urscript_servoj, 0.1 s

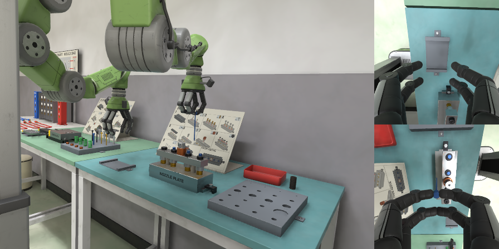R joints -25 10 77 21 127 138 -28, 537 17 225, 0 0 -100, -100 0 0, 6, tips 18 -11 130, 18 11 130, -18 6 130, -18 -6 130. L joints 21 -23 68 66 123 144 -78, 433 335 128, 0 0 -100, 100 0 0, 54, tips 18 35 147, 18 -35 147, -18 -35 147, -18 35 146. Torso joints 844. Base. Camera -197 -546 299, 78 62 -12, 63 -78 6
servoj([-0.4438, 0.1816, 1.3387, 0.3703, 2.2147, 2.4141, -0.4807]) # right
rq_move(242) # right
set_thumb([0.018, -0.011, 0.130]) # right
set_index([0.018, 0.011, 0.130]) # right
set_middle([-0.018, 0.006, 0.130]) # right
set_ring([-0.018, -0.006, 0.130]) # right
servoj([0.3717, -0.4018, 1.1823, 1.1559, 2.1461, 2.5122, -1.3664]) # left
rq_move(146) # left
set_thumb([0.018, 0.035, 0.147]) # left
set_index([0.018, -0.035, 0.147]) # left
set_middle([-0.018, -0.035, 0.147]) # left
set_ring([-0.018, 0.035, 0.146]) # left
set_torso([0.844])
set_base([0.000, 0.000, 0.0000])

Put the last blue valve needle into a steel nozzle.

servoj([-0.5464, 0.2211, 1.2851, 0.3831, 2.2211, 2.4129, -0.3756]) # right
rq_move(255) # right
set_thumb([0.018, -0.004, 0.126]) # right
set_index([0.018, 0.000, 0.124]) # right
set_middle([-0.018, -0.005, 0.123]) # right
set_ring([-0.018, 0.006, 0.123]) # right
servoj([0.3723, -0.4006, 1.1776, 1.1576, 2.1497, 2.5086, -1.3637]) # left
rq_move(144) # left
set_thumb([0.018, 0.034, 0.147]) # left
set_ring([-0.018, 0.034, 0.146]) # left
set_torso([0.845])
set_base([0.000, 0.000, 0.0001])
